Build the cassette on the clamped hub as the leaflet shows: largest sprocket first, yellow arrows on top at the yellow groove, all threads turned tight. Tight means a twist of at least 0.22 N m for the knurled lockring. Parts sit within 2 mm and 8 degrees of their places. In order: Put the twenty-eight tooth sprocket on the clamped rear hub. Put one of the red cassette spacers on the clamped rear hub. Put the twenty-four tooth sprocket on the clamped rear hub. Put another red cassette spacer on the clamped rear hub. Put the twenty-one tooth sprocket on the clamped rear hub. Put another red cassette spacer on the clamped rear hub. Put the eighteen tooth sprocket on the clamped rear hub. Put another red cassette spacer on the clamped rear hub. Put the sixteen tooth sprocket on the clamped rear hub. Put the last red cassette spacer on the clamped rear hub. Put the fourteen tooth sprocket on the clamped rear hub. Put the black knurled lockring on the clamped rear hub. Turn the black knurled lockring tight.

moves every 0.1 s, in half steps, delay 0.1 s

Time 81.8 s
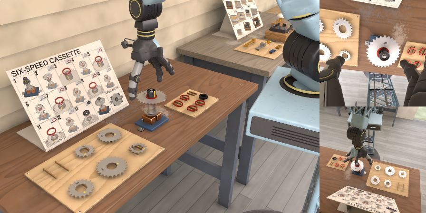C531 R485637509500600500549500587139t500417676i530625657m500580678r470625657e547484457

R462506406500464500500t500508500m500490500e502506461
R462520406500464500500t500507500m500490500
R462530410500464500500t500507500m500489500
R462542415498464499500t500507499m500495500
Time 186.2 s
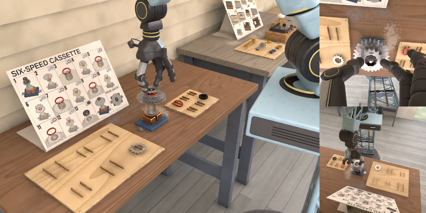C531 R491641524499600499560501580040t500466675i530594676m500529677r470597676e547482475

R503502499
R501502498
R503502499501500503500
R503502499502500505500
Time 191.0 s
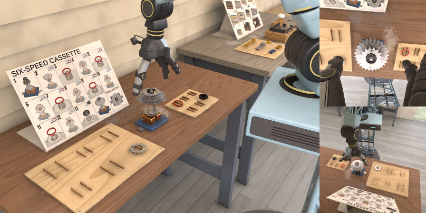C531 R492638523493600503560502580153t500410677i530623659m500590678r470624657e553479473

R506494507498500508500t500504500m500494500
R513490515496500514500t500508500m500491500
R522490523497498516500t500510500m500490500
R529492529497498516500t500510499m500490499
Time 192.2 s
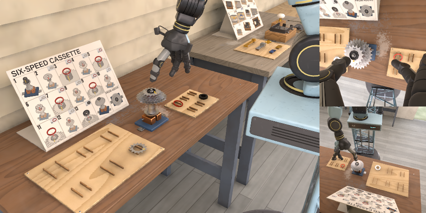C531 R505636538467594496554522581100t500433676i530622659m500556678r470624657e572473495

R529502533498500508500t500509500m500488495
R529504533499500506500t500510500m500488489
R528508530498498505500t500510500m500489485
R528510530t500509500m500496492
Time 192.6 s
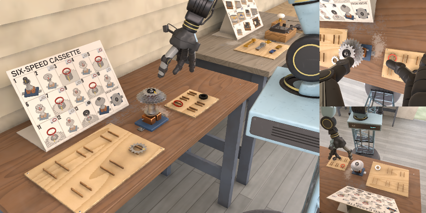C531 R510636544462592495553526581078t500441676i530622659m500542673r470624657e575474499

R526514530499498502500t500509497m500496493
R522518528t500510492m500498496
R521526525t500511487
R519532522501498498500t500511486m500500499
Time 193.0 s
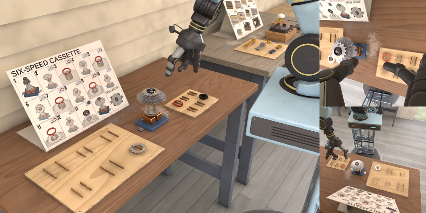C531 R516640551460591493551528581056t500455671i530622659m500534661r470624657e573476507

R514534517502498496500t500510496i500501499m500493497r500498502
R509536513501498494500t500497502i500503497m500500499r500501500
R507538510502500492500t500498499i500503497m500501500
R504540506502500492500t500501497i500503497m500500501r500500499
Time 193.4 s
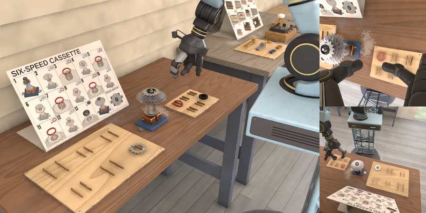C531 R519647554463593493550526582046t500462664i530621660m500532659r470625657e568480513

R501540503502498490500t500501495i500505496m500502501
R500542500503498488500r500502498
R498542499503498488500i500503497
R498542499504500486500t500500499
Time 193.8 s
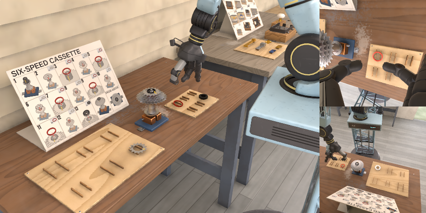C531 R519656555470595494551521583048t500463659i530625657m500534660r470621660e561485517

R498540499505500485500
R496540498503498484500
R498540499503498484500
R497540501504498482500
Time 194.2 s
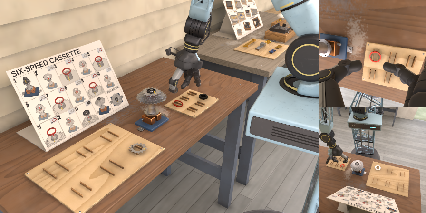C531 R519664555479598496552515584048t500463658i530625657m500534660r470623658e553489516

R498538499504498482500
R497534497504500482500
R498526499504500482500
R498516499504500482500
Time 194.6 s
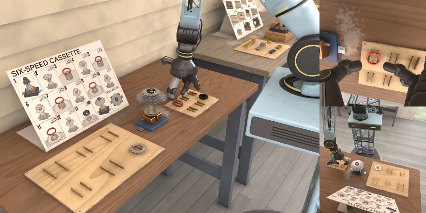C531 R519672555491600498553507585048t500463658i530625657m500534660r470623658e539496512

R498508499503500488500
R500504500502500495500
hold
hold
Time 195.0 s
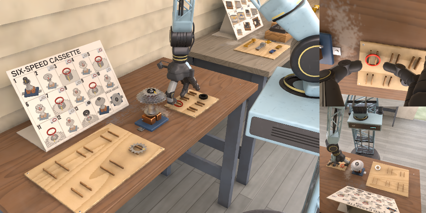C531 R519674555500600500553500585048t500463658i530625657m500534660r470623658e530501505

R499510502
R499520502
R499524502
R500520500
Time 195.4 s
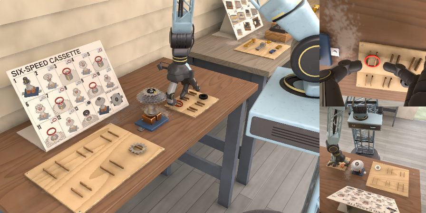C531 R519676555500600500553500585048t500463658i530625657m500534660r470623658e529502506

R500510500
hold
Rr500502498
R500500500t500503500m500497500r500501499
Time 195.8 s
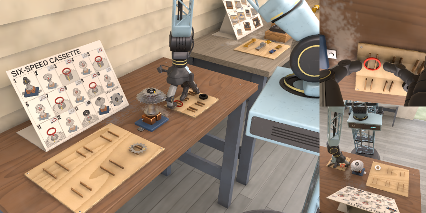C531 R519679555500600500553500585048t500463658i530625657m500534660r470623658e529504508

Rt500504500m500495500
hold
Rt500504500m500495500
Rt500506500m500495500
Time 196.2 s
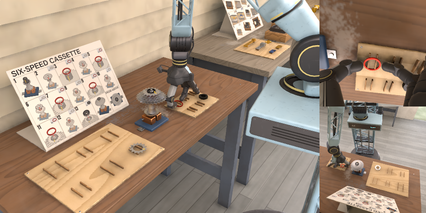C531 R519679555500600500553500585041t500466658i530625657m500530660r470623658e529504508

Rm500495500
Rt500501500m500499500
Rt500500499i500498502m500498499r500500499
Ri500494505m500497499r500498501
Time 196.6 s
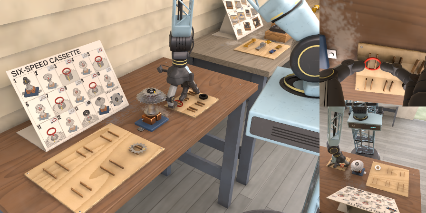C531 R519679555500600500553500585035t500470659i530625657m500528660r470623659e529504508

R500500500t500501499i500493506r500498502
R500498500i500493505r500498502
R500496500i500494504
R499494502i500496503
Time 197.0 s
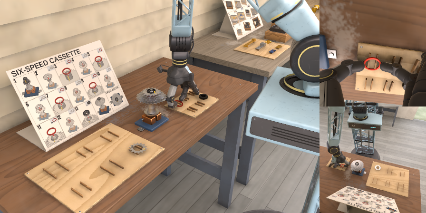C531 R519678555500600500553500585035t500469658i530618662m500527660r470619662e528503507

R500492500i500498502r500499501
R500488500
R500484500
R500486500
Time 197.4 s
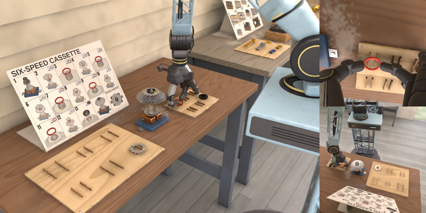C531 R519677555500600500553500585035t500469658i530614665m500527660r470619662e529502506

R500492500
hold
hold
hold
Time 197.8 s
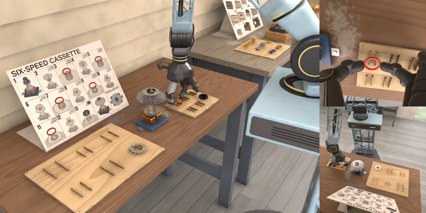C531 R519675555500600500553500585035t500469658i530614666m500527660r470618663e530501505

R500480500
R500456500e509476462
R501430498499500497500e516466441
R501414498496502494500e520464432
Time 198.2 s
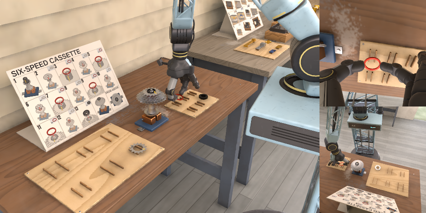C531 R519669555500600500553500585035t500469658i530614666m500527660r470618663e531499502

R498398499493504490500
R494392495492504488500
R476400476491504485500
R456416456491506485500
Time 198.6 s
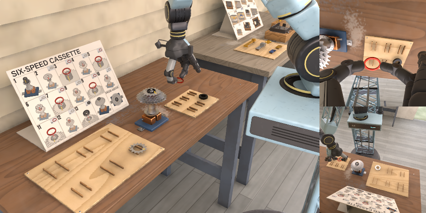C531 R518648554506600496555501583035t500469658i530614666m500527660r470618663e537491488

R437448436491506485500
R425476424491504487500
R419500417491504487500e457532450
R421512418491504487500
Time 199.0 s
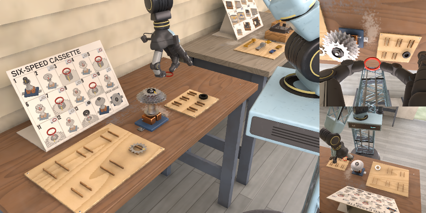C531 R503638538516598489559500581035t500469658i530614666m500527660r470618663e534491472

R432518427492504490500
R444520444494504493500
R462520463
R477518474
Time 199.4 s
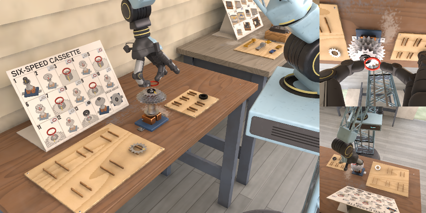C531 R491642525521597485561499579035t500469658i530614666m500527660r470618663e527498466

R489510486497500501500
hold
R499500502
hold
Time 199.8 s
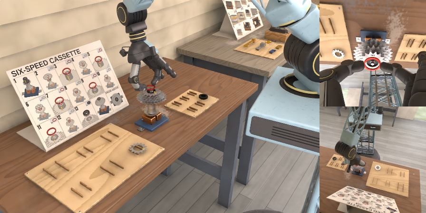C531 R489644524521596484561500579035t500469658i530614666m500527660r470618663e526499466

hold
R499500502
R498502504
R499504502
R503504499
hold
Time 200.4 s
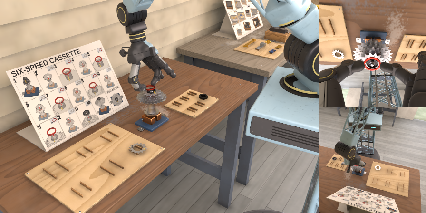C531 R489645524521596484561500579035t500469658i530614666m500527660r470618663e526499466

hold
hold
R503502497
R506504496
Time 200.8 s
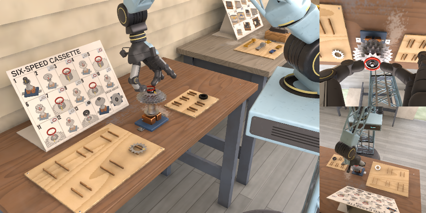C531 R490645524521596484561500579035t500469658i530614666m500527660r470618663e526499466

R507506494
hold
R503502497
R503502499
